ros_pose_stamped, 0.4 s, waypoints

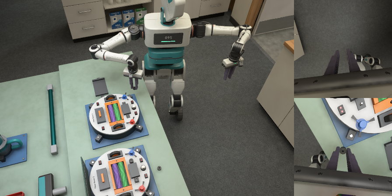R 354 -253 110, 0 0 -100, -31 -95 0, 24. L 383 399 208, 0 0 -100, 32 -95 0, 25. Base. Camera 1573 -201 1440, -64 2 -77, 4 100 -1
right_pose: {position: {x: 0.3544, y: -0.2529, z: 0.1105}, orientation: {x: -0.988, y: 0.156, z: 0.002, w: 0.002}}
right_gripper: {position: 0.0236}
left_pose: {position: {x: 0.3825, y: 0.3989, z: 0.2077}, orientation: {x: -0.986, y: -0.164, z: 0.001, w: 0.000}}
left_gripper: {position: 0.0252}
base: {forward: 0.0000, left: 0.0000, turn_left: 0.000}

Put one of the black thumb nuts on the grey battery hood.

right_pose: {position: {x: 0.4513, y: -0.3102, z: 0.1500}, orientation: {x: -0.998, y: -0.068, z: 0.000, w: 0.000}}
right_gripper: {position: 0.0000}
left_pose: {position: {x: 0.3824, y: 0.3990, z: 0.2076}, orientation: {x: -0.986, y: -0.164, z: 0.000, w: -0.001}}
base: {forward: -0.0001, left: 0.0000, turn_left: 0.000}
